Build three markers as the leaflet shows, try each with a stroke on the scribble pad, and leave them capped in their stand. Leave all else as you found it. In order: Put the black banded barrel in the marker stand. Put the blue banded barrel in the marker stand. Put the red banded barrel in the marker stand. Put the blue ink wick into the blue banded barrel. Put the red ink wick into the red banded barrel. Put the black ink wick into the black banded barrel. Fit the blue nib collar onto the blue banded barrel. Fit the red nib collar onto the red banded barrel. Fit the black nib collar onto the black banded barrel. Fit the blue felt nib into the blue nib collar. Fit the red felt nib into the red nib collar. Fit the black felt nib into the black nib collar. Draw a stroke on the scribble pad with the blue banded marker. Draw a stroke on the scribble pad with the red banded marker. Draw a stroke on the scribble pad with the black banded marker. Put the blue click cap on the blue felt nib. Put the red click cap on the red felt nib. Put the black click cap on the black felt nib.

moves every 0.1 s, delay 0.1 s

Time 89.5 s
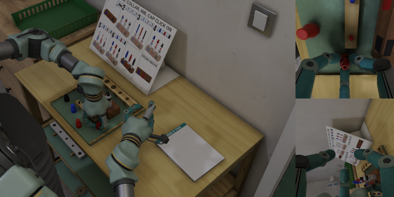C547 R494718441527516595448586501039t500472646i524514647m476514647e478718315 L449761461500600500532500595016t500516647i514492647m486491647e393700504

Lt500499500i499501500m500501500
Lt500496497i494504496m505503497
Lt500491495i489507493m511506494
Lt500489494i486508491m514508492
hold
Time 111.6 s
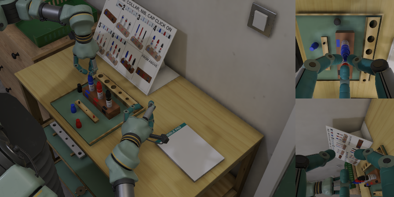C547 R494718441527516595448586501039t500472646i524514647m476514647e478718315 L439731503500600500532500595012t500514646i512494646m488493646e371675522

L505514456t500501500e521518490
L506525452e524526487
L505532451e524531485
L505535453
L504538459
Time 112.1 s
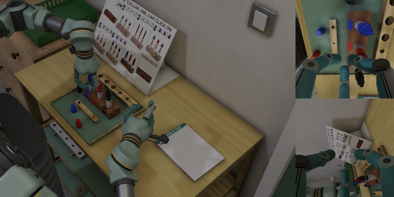C547 R494718441527516595448585501039t500472646i524514647m476514647e478718315 L442737485500600501532500595014t500515646i513492646m487492646e380682518

L502539468
L501534480
L500525490
L499514497
hold
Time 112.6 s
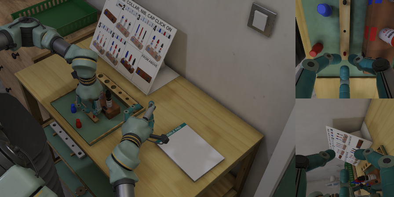C547 R494718441527516595448585501039t500472646i524514647m476514647e478718315 L443753472500600500532500595014t500515646i513492646m487492646e386694512

hold
L499499500
hold
L499500500
L499505500
L499511500
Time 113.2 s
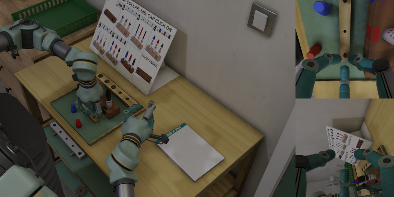C547 R494718441527516595448585501039t500472646i524514647m476514647e478718315 L443755471500600500532500595014t500515646i513492646m487492646e385695511

L499513500
L499511500
L499506500
hold
hold
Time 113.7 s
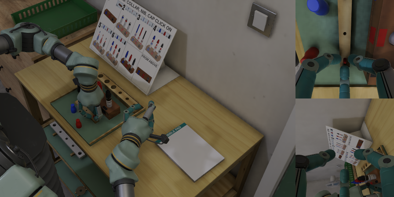C547 R494718441527516595448585501039t500472646i524514647m476514647e478718315 L444760471500600500532500595014t500515646i513492646m487492646e385698511

L498499500
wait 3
L499499500t500496500i496502500m504502500
hold
Lt500496500i496502500m504502500
Lt500496500i496503500m504503500
Lt500496500i496503500m504503500
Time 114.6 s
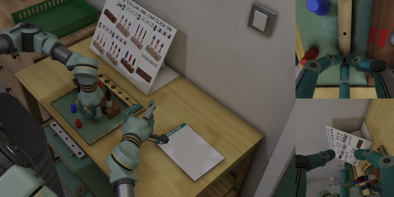C547 R494718441527516595448586501039t500472646i524514647m476514647e478718315 L443760472500600500532500595007t500511646i510494646m490494646e385699511

Lt500496500i496503500m504503500
Lt500498499i496502498m504502498
Lt500495496i492504494m508504494
Lt500492495i489506492m511506492
Lm510506493
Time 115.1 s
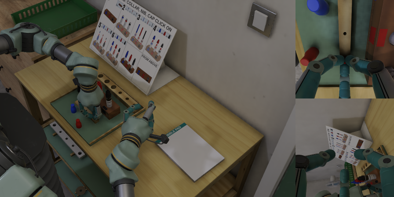C547 R494718441527516595448586501039t500472646i524514647m476514647e478718315 L443760471500600500532500595002t500510647i508496647m493496647e385698511

Li491505494
hold
hold
hold
L499498500
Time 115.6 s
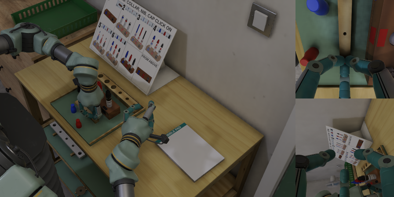C547 R494718441527516595448586501039t500472646i524514647m476514647e478718315 L444760471500600500532500595001t500509646i507496646m493496646e385699511

hold
hold
L498498500
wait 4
L499489500
L499478500
L500460502
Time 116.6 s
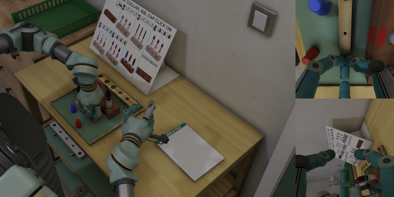C547 R494718441527516595448585501039t500472646i524514647m476514647e478718315 L443758471500600500532500595001t500509646i507496646m493496646e385698511

L500449506
L503443517
L505446528
L508455540
L509466545
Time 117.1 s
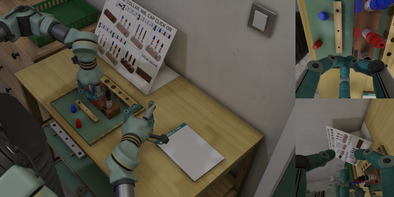C547 R494718441527516595448586501039t500472646i524514647m476514647e478718315 L446735480500600500532500595001t500509646i507496646m493496646e384680515

L508479541
L505489530
L502496517
hold
hold
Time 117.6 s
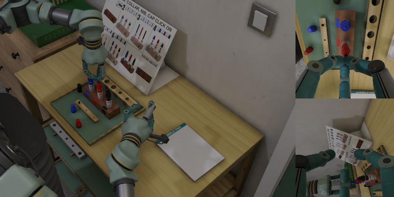C547 R494718441527516595448585501039t500472646i524514647m476514647e478718315 L448730493500600500532500595001t500509646i507496646m493496646e382675516

hold
L499502499
L500504499
L499506499
L499505500
hold
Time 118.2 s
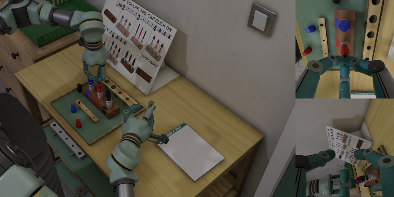C547 R494718441527516595448585501039t500472646i524514647m476514647e478718315 L449732492500600500532500595001t500509646i507496646m493496646e382676516

L499501500
hold
hold
hold
L498502500
L498506500i492505495m509506494
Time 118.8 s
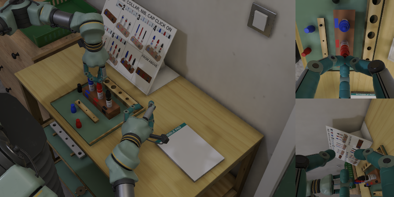C547 R494718441527516595448586501039t500472646i524514647m476514647e478718315 L449732492500600500532500595001t500509646i507496646m493496646e382677516

L498509500
L498510500
hold
L498508501
hold
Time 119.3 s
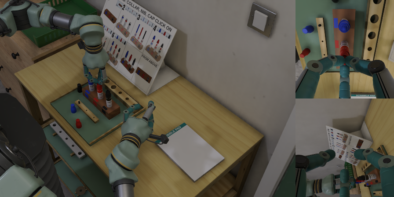C547 R494718441527516595448586501039t500472646i524514647m476514647e478718315 L449734492501600501532499595001t500509646i508496645m493496645e382678516

hold
hold
L497502500t500494497i494503497m507505496
L497499500t500498499i498501499m502502499
L498497500t500501500i501500500m499500500
L498496500t500502500i502499500m498499500
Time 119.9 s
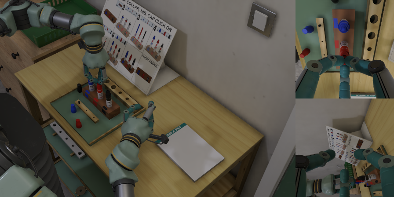C547 R494718441527516595448586501039t500472646i524514647m476514647e478718315 L449734493500600501532499595002t500509646i508495645m492496646e382678516

L498496499t500503500i503499500m497498500
L497496499t500503500i502499500
L492493499m498499500
L484490499t500502500i502499500m498499500
L469495497t500502501i502499501m498499501
